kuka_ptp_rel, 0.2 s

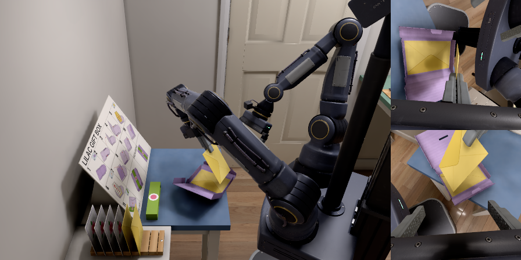R joints 23 8 43 137 3 21 -52, 323 -51 141, 22 52 -83, 92 -39 0, 110. L joints -6 49 23 77 -15 97 -50, 411 56 152, -57 -2 -82, -82 -3 57, 0. Torso joints 471. Base. Camera -31 903 880, 42 -71 -56, -86 -52 1

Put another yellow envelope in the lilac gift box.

L: PTP_REL {A1 0.82, A2 1.70, A3 -0.68, A4 2.19, A5 -0.99, A6 -3.77, A7 -0.43}
